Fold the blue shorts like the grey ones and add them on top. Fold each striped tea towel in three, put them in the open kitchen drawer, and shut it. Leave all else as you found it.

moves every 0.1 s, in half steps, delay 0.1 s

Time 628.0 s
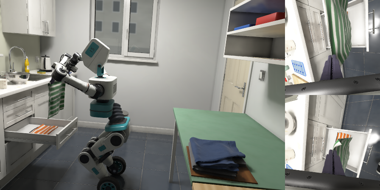C512 R314590796447585504585553494002e381543860 L310590735447585504585553494002e353560663

R500542500e500540500 L500542500e500540500
R500538500e500540500 L500538500e500540500
R500538500e500540500 L500538500e500540500
R500540500e500540500 L500540500e500540500
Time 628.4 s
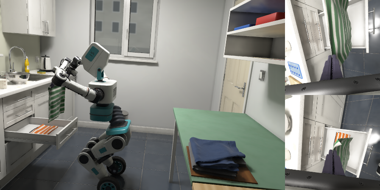C512 R314599796447585504585553494002e381552860 L310599735447585504585553494002e353569663

R500540500e500540500 L500540500e500540500
R500538500e500540500 L500538500e502540499
R500538500e500540500 L500538500e502540499
R500540500e500540500 L500540500e500540500
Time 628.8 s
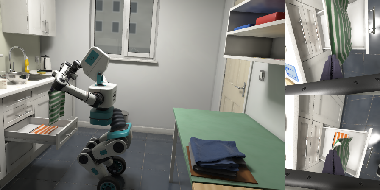C512 R314608796447585504585553494002e381561860 L310608735447585504585553494002e353578663

R500540500e500540500 L500540500e500540500
R500540500e500540500 L500540500e500540500
R500536500e502540499 L500536500e500538500
R500530500e503538497 L500530500e502536501
